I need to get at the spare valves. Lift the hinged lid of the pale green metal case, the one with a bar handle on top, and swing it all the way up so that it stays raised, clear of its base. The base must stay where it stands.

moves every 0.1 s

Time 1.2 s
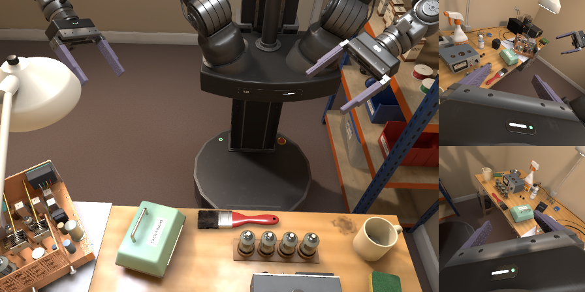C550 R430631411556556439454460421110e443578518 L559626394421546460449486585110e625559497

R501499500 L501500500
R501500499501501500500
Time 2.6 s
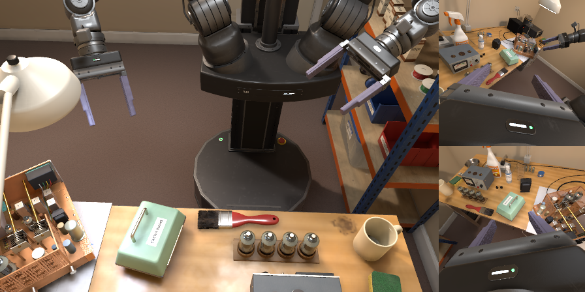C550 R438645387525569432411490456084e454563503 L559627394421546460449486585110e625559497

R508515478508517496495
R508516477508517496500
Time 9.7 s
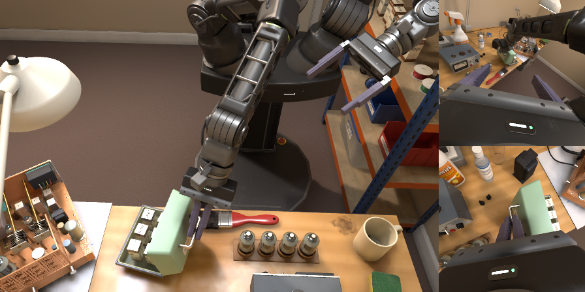C550 R486680333475587459405485526008e536590433 L559627394421546460449486585110e625560497

R514513497501499503500e516523498
R510511498501499502500e513520499
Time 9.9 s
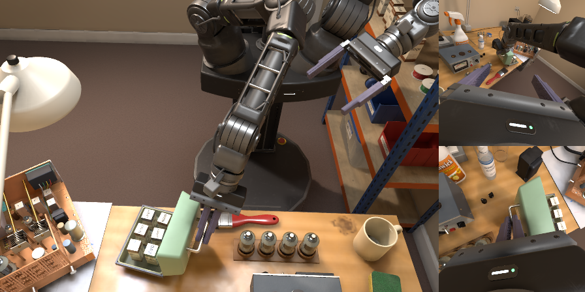C550 R491684332471587459405481526008e540596433 L560627394421546460449486585110e625560497

R506508499
R504505499500499501500
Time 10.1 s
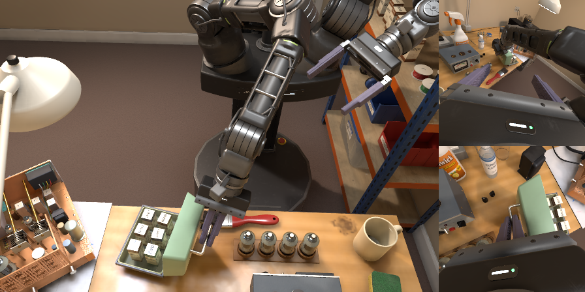C550 R493686331470587460406479526007e542599433 L560627394421546460449486585110e625559497

R501502500
hold
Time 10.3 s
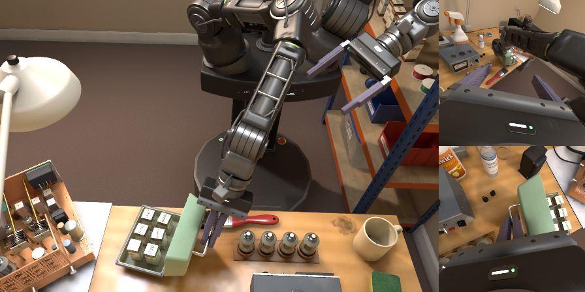C550 R494687331469586460406478525007e543600433 L560627394421546460449486585110e625559497

hold
R499500501500500499509
hold
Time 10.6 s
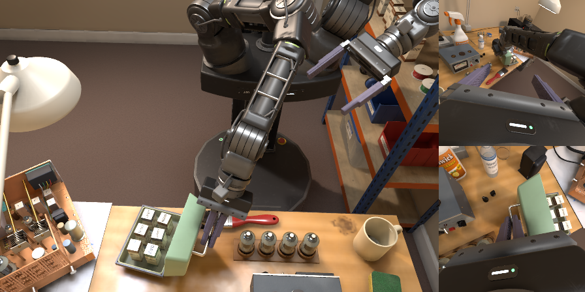C550 R494687331470586460406479526007e543600433 L560627394421546460449486585110e625559497

hold
hold
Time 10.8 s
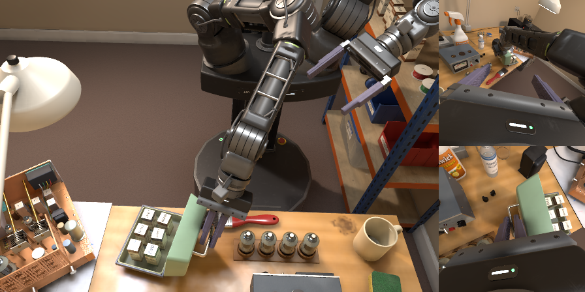C550 R494687331470586460406479526016e543600433 L560627394421546460449486585110e625559497

hold
hold
R500497502
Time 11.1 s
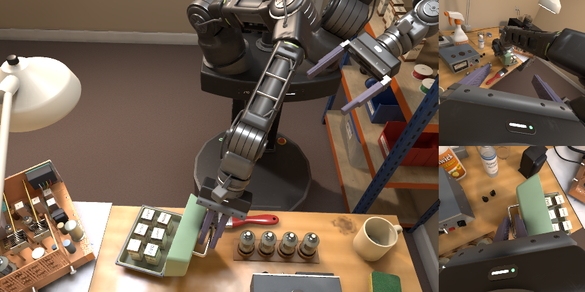C550 R493687331470586460406479526016e542600433 L559627394421546460449486585110e625559497

R502493504
R505486509
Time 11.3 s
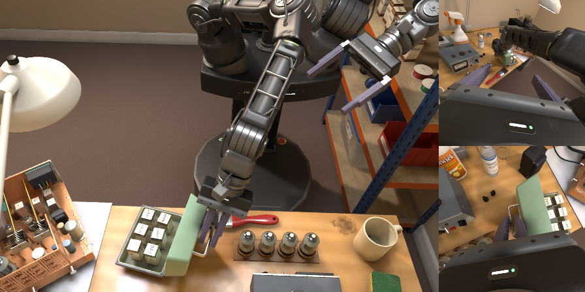C550 R494686331470586460406479525016e543599434 L559627394421546460449486585110e625560497

R509478516
R512472525500497500524
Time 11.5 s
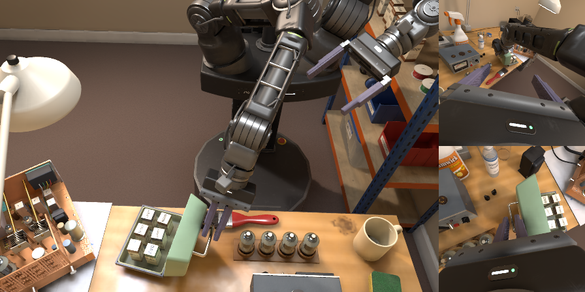C550 R496681335470586459406479525016e545596438 L559627394421546460449486585110e625560497

R512471533500493500500
R510475539500491500540
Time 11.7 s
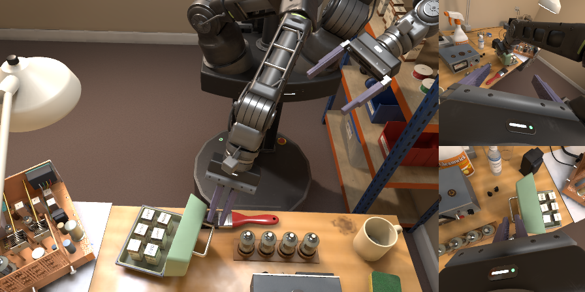C550 R499675342472586458404479520016e546589446 L560627394421546460449486585110e625559497

R508480544501490500540
R506486544501490500540
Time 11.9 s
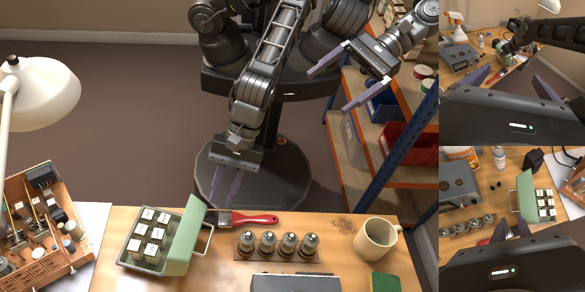C550 R501671349475586456403479515027e546581455 L560627394421546460449486585110e625559497

R504491541501491500538
R501495532500493501500
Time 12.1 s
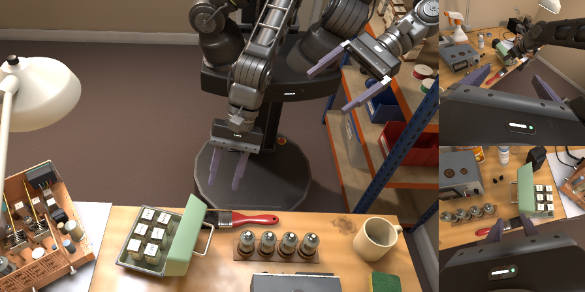C550 R502668361479586454402480506049e544574464 L559627394420546460449486585110e625559497

R500497521500496501500
R500499512501498500500
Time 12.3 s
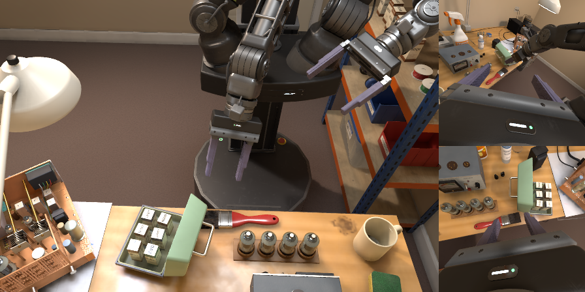C550 R503667365480586453402479502067e543571468 L559626394421546460449486585110e625559497

hold
hold
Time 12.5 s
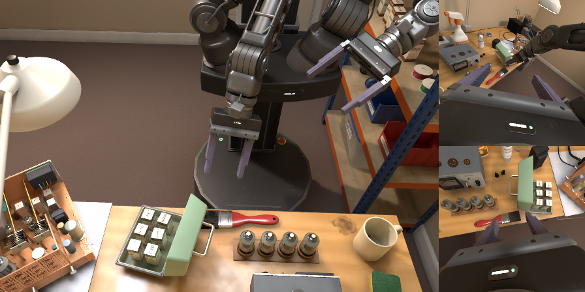C550 R503667367481586454402479501069e542571469 L559627394421546460449486585110e625559497

hold
hold
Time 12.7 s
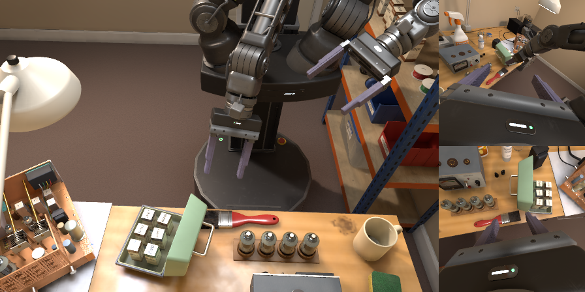C550 R503668366481587454402479501069e542571469 L559627394421546460449486585110e625559497

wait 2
R499500500
hold
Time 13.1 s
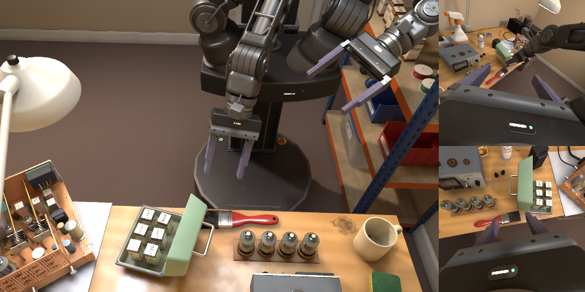C550 R502668366481587454402479501069e542571469 L559627394421546460449486585110e625559497

hold
hold
